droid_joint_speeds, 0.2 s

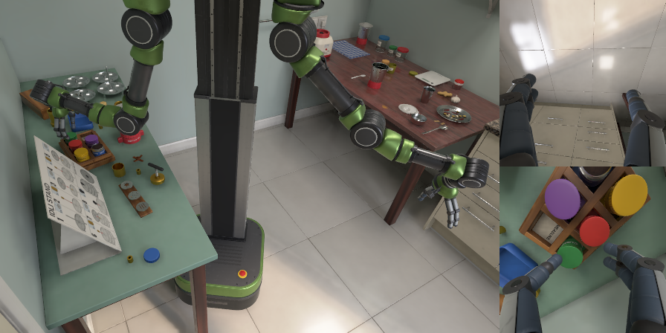R joints 96 12 93 -39 -97 -105, -38 -676 118, 2 -1 -100, 100 2 2, 60, tips 0 -39 145, 12 38 147, -12 38 147. L joints 72 45 43 -28 -107 -47, 229 819 127, 6 14 -99, -89 -44 -11, 126, tips 0 75 145, 12 -74 147, -12 -74 147. Torso joints 726. Base. Camera 1104 145 1012, -75 -2 -66, -8 100 6

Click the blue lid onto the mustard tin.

[-0.39, -0.45, 0.73, 0.04, -0.06, -0.42, 0.52, 0.000, 0.000, 0.000, 0.000, 0.000, 0.000, 0.000, 0.000, 0.000, 0.00, -0.01, 0.03, 0.00, -0.01, -0.01, 0.00, 0.000, 0.000, 0.000, 0.000, 0.000, 0.000, 0.000, 0.000, 0.000, 0.000, 0.000, 0.000, 0.00]
